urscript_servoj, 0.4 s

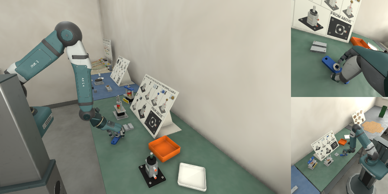R joints 85 46 139 -45 26, 126 -404 18, 27 -8 -96, -26 -96 0, 27, tips 16 17 124, 15 76 125, 6 43 74. Torso joints 715. Base. Camera -609 -437 587, 89 -17 -41, -20 -98 -3
servoj([1.4786, 0.7965, 2.4307, -0.7860, 0.4554])
rq_move(182)
set_thumb([0.016, 0.017, 0.124])
set_index([0.015, 0.076, 0.125])
set_middle([0.006, 0.043, 0.074])
set_torso([0.715])
set_base([0.000, 0.000, 0.0000])

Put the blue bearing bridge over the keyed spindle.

servoj([1.4870, 0.8499, 2.4533, -0.9213, 0.6469])
rq_move(181)
set_thumb([0.015, 0.017, 0.124])
set_middle([0.006, 0.044, 0.073])
